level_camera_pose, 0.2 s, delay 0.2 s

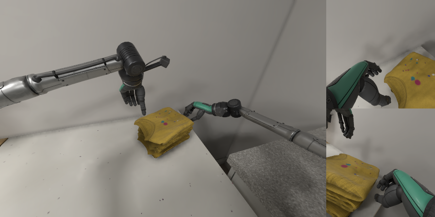R 130 383 519, -53 84 11, -55 -44 70, 16, tips 15 31 125, 21 62 126, 4 62 125, -13 63 122, -28 64 109. L -90 257 421, 11 99 -1, 44 -5 -90, 73, tips 15 -3 125, 21 -91 126, 4 -91 126, -12 -92 121, -28 -93 108. Base. Head -2 22. Camera 1271, 0 53 85, 100 -1 0
R533596380447584511445456570016t500500500i500500500m500500500r500500500l500500500 L477564355511599499544495410073t500500500i500500500m500500500r500500500l500500500 B500500500 E500500

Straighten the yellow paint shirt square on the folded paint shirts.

R532596380445583509444456570016l501500500 L477564355511599499544494410073i500501500
